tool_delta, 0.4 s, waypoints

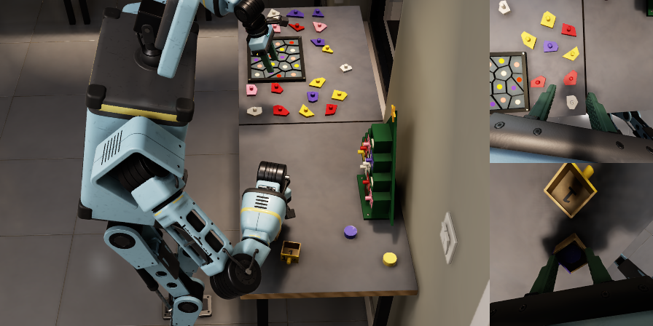R 33 1594 1220, 0 100 0, -70 0 -72, 45. L 48 1437 1741, 33 94 -9, -25 0 -97, 51. Base. Camera 1639, -2 74 67, 100 3 0

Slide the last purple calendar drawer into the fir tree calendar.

R505503487500501498500 L502516506498501506479
